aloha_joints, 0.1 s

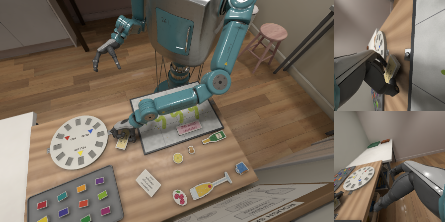R joints -7 15 -15 144 -16 -70 98, 440 -191 118, 65 51 -56, 58 -81 -7, 96, tips 15 -12 123, 21 106 124, 4 106 125. L joints 63 16 -66 63 47 -37 -37, 670 71 6, 52 19 -83, -33 94 0, 25, tips 17 -19 106, 17 -75 107, 6 -44 70. Torso joints 284. Base. Camera 734 329 676, -40 -23 -89, -53 84 2
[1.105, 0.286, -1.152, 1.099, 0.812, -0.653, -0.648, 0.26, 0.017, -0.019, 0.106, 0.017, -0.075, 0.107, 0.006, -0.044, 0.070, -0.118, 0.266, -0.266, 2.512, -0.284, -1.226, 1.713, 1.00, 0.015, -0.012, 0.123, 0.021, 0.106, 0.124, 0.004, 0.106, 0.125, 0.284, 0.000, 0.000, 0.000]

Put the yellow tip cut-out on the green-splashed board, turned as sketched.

[1.115, 0.296, -1.146, 1.126, 0.813, -0.678, -0.637, 0.11, 0.017, -0.024, 0.105, 0.017, -0.069, 0.106, 0.006, -0.044, 0.067, -0.117, 0.266, -0.266, 2.512, -0.285, -1.226, 1.713, 1.00, 0.015, -0.012, 0.123, 0.021, 0.106, 0.124, 0.004, 0.106, 0.125, 0.284, 0.000, 0.000, 0.000]
